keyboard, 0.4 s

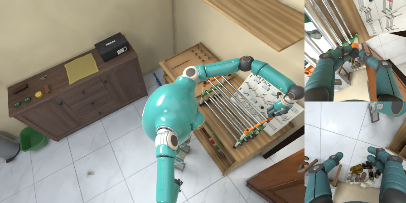R -33 1479 164, 0 100 2, 67 -2 74, 59, tips 0 -39 145, 12 37 146, -12 37 146. L 601 1056 514, -4 100 0, 100 4 -6, 14, tips 0 16 145, 12 -15 146, -12 -16 146. Base. Camera 2115, -12 84 53, 99 14 0

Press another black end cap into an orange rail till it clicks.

L> f8 x14
